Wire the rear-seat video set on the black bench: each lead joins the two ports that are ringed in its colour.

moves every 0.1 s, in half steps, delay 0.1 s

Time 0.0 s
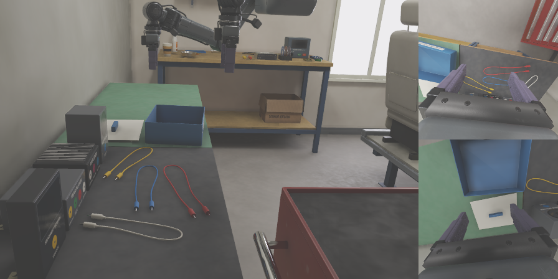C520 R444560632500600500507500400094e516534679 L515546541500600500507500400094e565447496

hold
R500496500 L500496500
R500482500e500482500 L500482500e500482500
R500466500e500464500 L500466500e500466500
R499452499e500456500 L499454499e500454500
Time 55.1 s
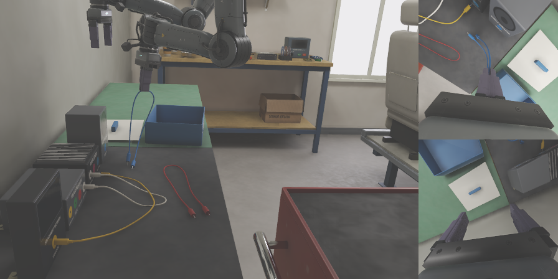C520 R401538601500600500480500402094e482512628 L446570565487599492448500585003e515526509

L507494499495538507500
L508492500497538508500
L510494499497536508500
L513498499498534507500
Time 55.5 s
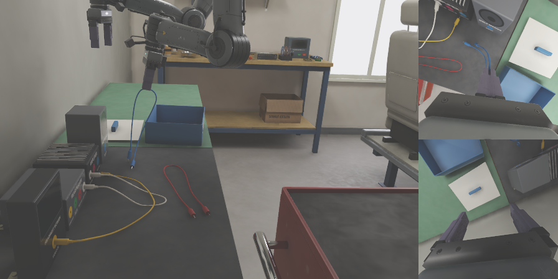C520 R401538601500600500480500402094e482512628 L448569565479598494475500597003e513525501

L518510499500528506500
L526522498500520506500
L536540497
L545556496501500499500
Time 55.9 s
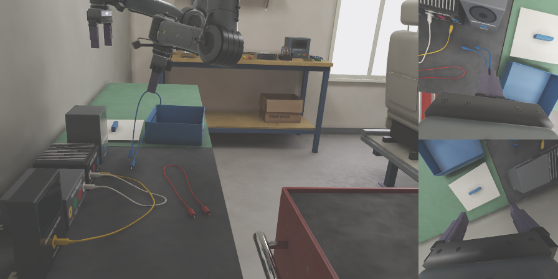C520 R401538601500600500480500402094e482512628 L453572565473596498493500600003e507523491

L553564495502496496500
L555568495500494494500
L557570494500494494500
L557570494502494496500
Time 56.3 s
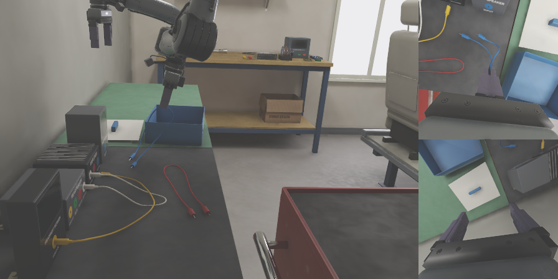C520 R401538601500600500480500402094e482512628 L464586564476597497490501599003e491518481

L556570492502494496500
L557570494502494493500e461492511
L560570494502494493500e478500517
L558570493502494496500e482504525
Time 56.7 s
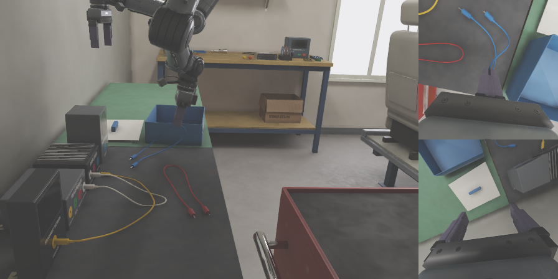C520 R401538601500600500480500402094e482512628 L476602562479598497485500599003e477514482

L554568494500494497500
L553566495502494496500
L547562495502494496500
L537556496
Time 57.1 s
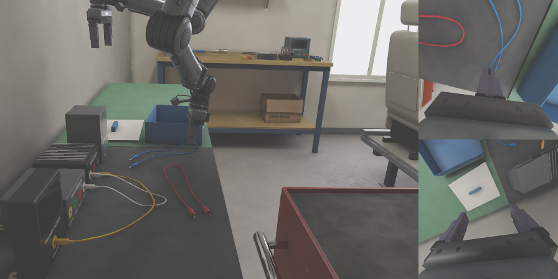C520 R401538601500600500480500402094e482512628 L488617560482598496480500598003e475516488

L526546498501498499500
L514536501
L507524499
L506514500
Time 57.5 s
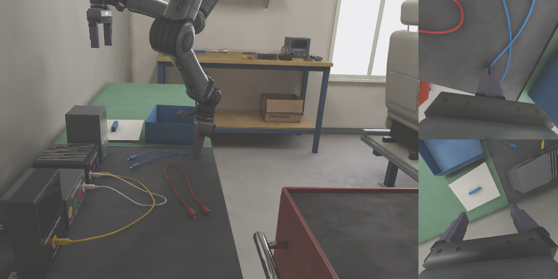C520 R401538601500600500480500402094e482512628 L493627560483598496479500598003e476519493

L503506500
hold
hold
L500500500500500500513
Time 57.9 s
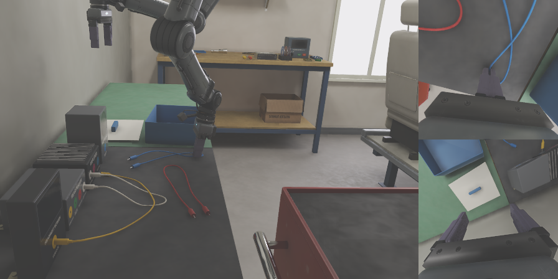C520 R401538601500600500480500402094e482512628 L493628560483598497479500598003e477519495

hold
hold
hold
hold
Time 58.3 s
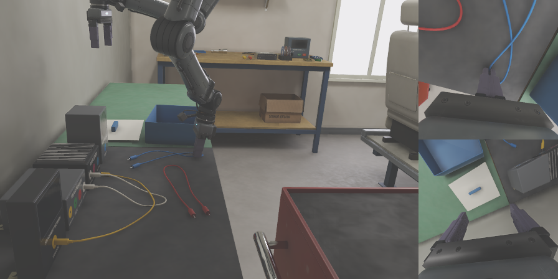C520 R401538601500600500480500402094e482512628 L493628560483598497479500598004e477519495

hold
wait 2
L500498500
L500494500
L499486499
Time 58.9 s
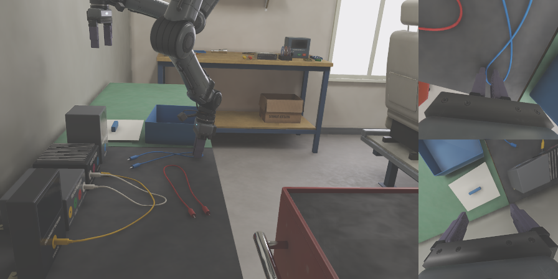C520 R401538601500600500480500402094e482512628 L494628560483598497479500598016e477519495

L496476498
L492466497
L481462488499502501500
L467466476497506506504
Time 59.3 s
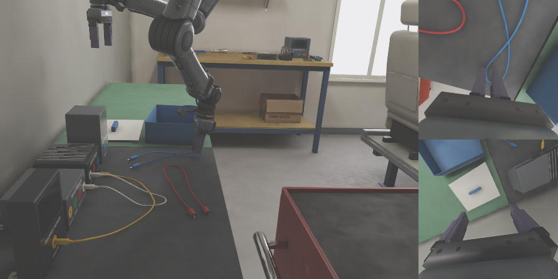C520 R401538601500600500480500402094e482512628 L493623560483598497479500598016e476518491

L448474464498508510500
L435482453498510513507
L429486443498512513500
L425488442498512513510
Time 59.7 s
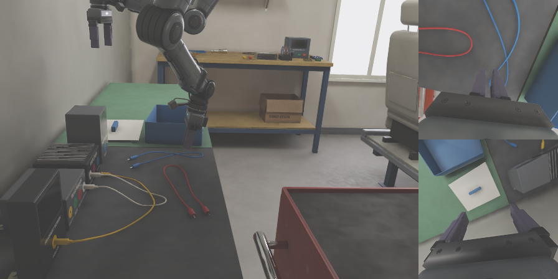C520 R401538601500600500480500402094e483512628 L482617552476597496484500599016e468511485

L423490440498512515500
L423490443499512514503
L423490440499514514500
L423488440499514514503e480460467
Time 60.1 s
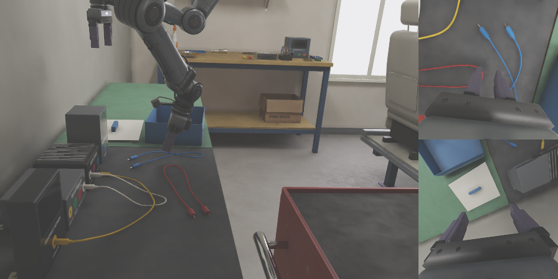C520 R401538601500600500480500402094e483512628 L465614539466594498494500600029e457501479

L425490442499512514500e508470452
L426492440499512514500e522476447
L423496440501512516500e527480453
L425504444501512516500e520484465
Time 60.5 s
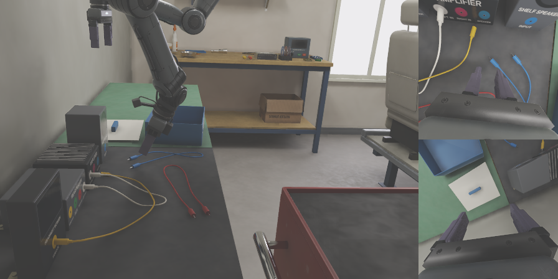C520 R401538601500600500480500402094e482512628 L449612526456590501504500600032e457493470

L434512449501510513500e518494478
L445516458502510511500e515500486
L462514470501506507500
L478512482501504504500
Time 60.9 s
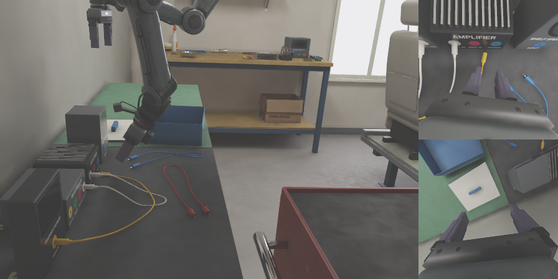C520 R401538601500600500480500402094e482512628 L434614515448585506512500599032e461491464

L489506494
hold
hold
hold
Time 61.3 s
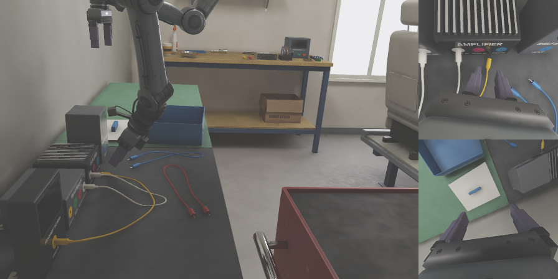C520 R401538601500600500480500402094e482512628 L431616512446584508514500599032e461492464

hold
hold
L500500503
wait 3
L494508500500500500491
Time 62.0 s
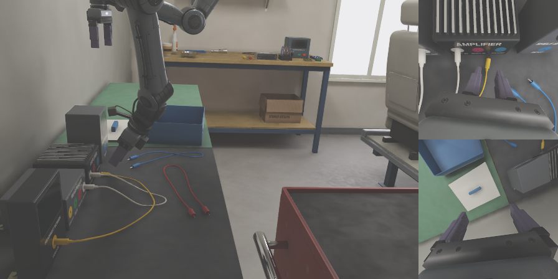C520 R401538601500600500480500402094e482512628 L431616513446584508514500599032e461492465

L486516502
L477526505500502500500
L472534504
L476536503
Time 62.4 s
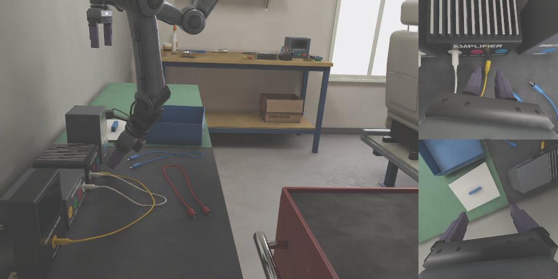C520 R401538601500600500480500402094e482512628 L428619513446584508514500599029e460494467

L483534502
L490524501
L493514501
hold
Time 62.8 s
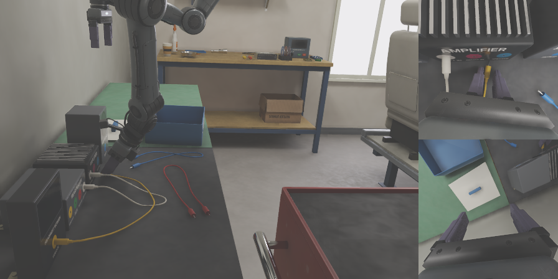C520 R401538601500600500480500402094e482512628 L424626514446584508515500599023e460498472

L500502500
L500500500500502500477
L500500500
hold
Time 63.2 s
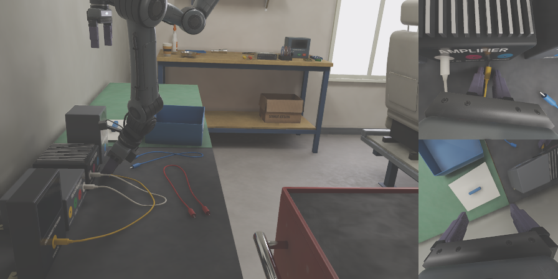C520 R401538601500600500480500402094e482512628 L423627514446584508515500599023e460499473

hold
hold
hold
hold
